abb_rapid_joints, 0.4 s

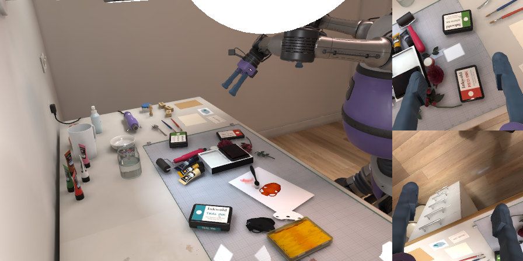R joints 100 29 -80 116 -76 100 -91, 370 -90 260, 0 0 -100, 0 100 0, 100. L joints 101 29 -102 96 -123 89 101, 611 195 210, 57 36 -74, 54 -84 0, 90. Torso joints 184. Camera 278 1313 543, 37 -84 -40, -92 -38 -6
T_ROB_R: MoveAbsJ [99.7,29.3,-79.5,115.8,-75.5,99.8,-91.4], vmax, fine, tool0;
T_ROB_R: g_MoveTo 100.0;
T_ROB_L: MoveAbsJ [100.5,28.8,-102.1,96.0,-123.0,89.5,101.4], vmax, fine, tool0;
T_ROB_L: g_MoveTo 90.0;
Set_torso [183.5];

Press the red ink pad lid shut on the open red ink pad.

T_ROB_R: MoveAbsJ [99.8,29.3,-79.8,115.8,-75.6,99.6,-91.5], vmax, fine, tool0;
T_ROB_L: MoveAbsJ [100.1,28.8,-101.7,95.9,-123.3,89.6,101.2], vmax, fine, tool0;
Set_torso [169.4];
